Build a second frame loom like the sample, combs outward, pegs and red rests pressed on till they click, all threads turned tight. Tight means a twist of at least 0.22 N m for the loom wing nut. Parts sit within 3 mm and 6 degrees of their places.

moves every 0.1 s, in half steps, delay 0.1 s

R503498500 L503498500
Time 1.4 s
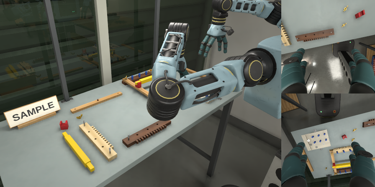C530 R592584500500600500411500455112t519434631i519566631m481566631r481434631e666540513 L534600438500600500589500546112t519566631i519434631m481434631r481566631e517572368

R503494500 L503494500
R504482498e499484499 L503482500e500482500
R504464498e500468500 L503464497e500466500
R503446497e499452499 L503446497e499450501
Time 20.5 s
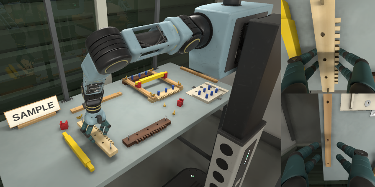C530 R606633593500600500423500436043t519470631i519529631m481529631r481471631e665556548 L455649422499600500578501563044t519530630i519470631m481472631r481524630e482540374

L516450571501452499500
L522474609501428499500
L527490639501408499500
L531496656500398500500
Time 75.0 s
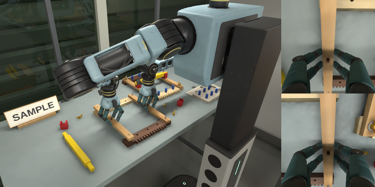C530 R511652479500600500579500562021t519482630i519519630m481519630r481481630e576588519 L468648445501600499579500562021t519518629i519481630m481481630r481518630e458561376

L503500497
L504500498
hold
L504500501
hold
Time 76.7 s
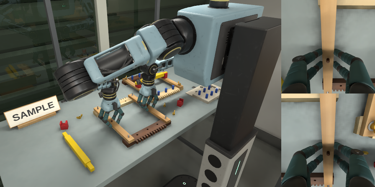C530 R511652479500600500579500562021t519482630i519519630m481519630r481481630e576588518 L468651445501600499579500562021t519518629i519481630m481481630r481518630e458563377

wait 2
R503500500500500500500t500513495i500477489m500477489r500523489 L503500500t500485494i500524490m500523490r500477490
Rt500501500i500501500m500501500r500501500 Lt500501500i500501500m500501500r500501500
Rt500498500i500502500m500502500r500498500 Lt500502500i500498500m500498500r500502500
Rt500496500i500504500m500504500r500496500 Lt500504500i500496500m500496500r500504500
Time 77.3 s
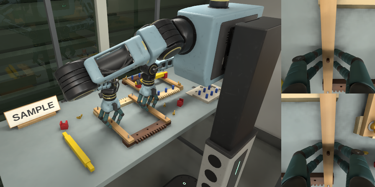C530 R511652479500600500579500562024t519480630i519521631m481521630r481480630e576588518 L468652445501600499579500562024t519520630i519480631m481480631r481520630e458563377

Rt500496500r500496500
Ri500502500
Ri500502500m500502500r500497500 L503498500t500502500i500498500m500498500r500503500
Rt500498500i500502500m500503500 Lt500502501i500498500m500497500
R503490500t500498501i500502501 L503490500t500503501i500498500r500503500
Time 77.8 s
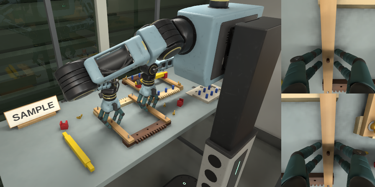C530 R511652479500600500579500562032t519476630i519524631m481524630r481476630e576588518 L468652445501600499579500562031t519524630i519476631m481476630r481524630e458563377

R503474500t500498501m500502501r500498501 L503474500i500498500
R504452501500496500500 L504452501499496501500r500501501
R509430505500490500500t500499500i500501500 L507430507499490501500
R525428517500470500500 L518428525500470503500
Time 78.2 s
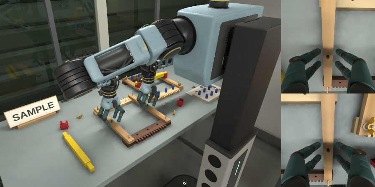C530 R511647479500600500578500563036t519474631i519526631m481526631r481473631e576587519 L468647445500600499578500563036t519526631i519474631m481474631r481526631e458562376

R547442535500442500500 L535446545500440500500
R576464556500412500500e562466565 L553466576500410500500
R601480573499388499500 L569482599500388500500
R617486585499376499500 L582486615499376501500
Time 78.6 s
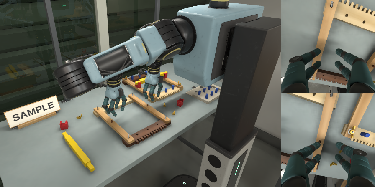C530 R522637487499600500544500590037t519473631i519526631m481526631r481473631e585580531 L475638456500600499543501590036t519526631i519474631m481474631r481526631e457566384

R626488594501370499500 L586488622500372503500e516578631
R629486593501368499500 L589488625500370503500e529572637
R630486592501368499500 L586490625501368501500
R626486588500370497500 L589490625501368501500
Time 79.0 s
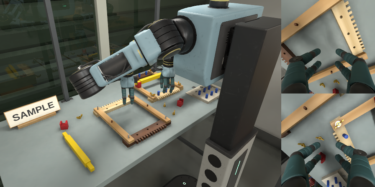C530 R540635501499600500478500598037t519473631i519527631m481526631r481473631e601572540 L487636474500600499478501598036t519526631i519474631m481474631r481526631e459576401

R617488583500374497500 L588490624501368501500
R595490568500390497500 L589488625503368503500
R570494551501414499500 L588488624503368503500
R542496531501444499500 L584490618503370503500e587508618
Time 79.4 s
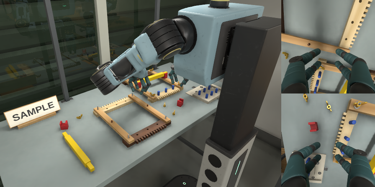C530 R559633515499600499417500556037t519473631i519527631m481526631r481473631e628558543 L504634499500600499411500546036t519526631i519474631m481474631r481526631e474587430

R522498515 L576492610501374501500e585494605
L562492589503390500500e565480586
L542494563504416501500e546480559
L526496537504446501500e526484534
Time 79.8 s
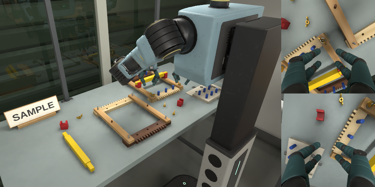C530 R562633518500600500411500545037t519473631i519527631m481526631r481473631e631557542 L515633516500600498402499481036t519526631i519474631m481474631r481526631e486585446

hold
R498498496500500500500 L503498503503490500500
L499500499
hold
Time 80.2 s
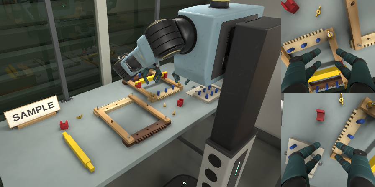C530 R562633517500600500411500545037t519473631i519527631m481526631r481473631e631557542 L517633518499600500405499470036t519526631i519474631m481474631r481526631e488584448

hold
L500498497500500500500
hold
R501500496
R500500494
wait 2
